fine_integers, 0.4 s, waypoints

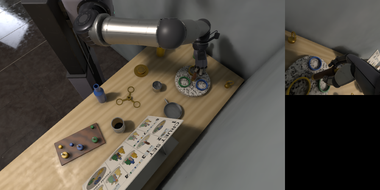R 514 -173 123, 0 0 -100, 9 -100 0, 27, tips 13 19 104, 20 59 105, 6 59 105, -8 34 55. Base. Camera 234 -641 873, 1 42 -91, 100 -2 0
51415,-17291,12288,-31366,-1336,-5,2738,1260,1908,10449,2012,5899,10494,552,5912,10529,-821,3364,5505,0,0,0

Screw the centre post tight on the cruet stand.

51276,-17176,12296,-26509,-16777,21,2019,1275,2369,10450,2012,5550,10494,553,5463,10529,-819,3363,5547,-12,10,2
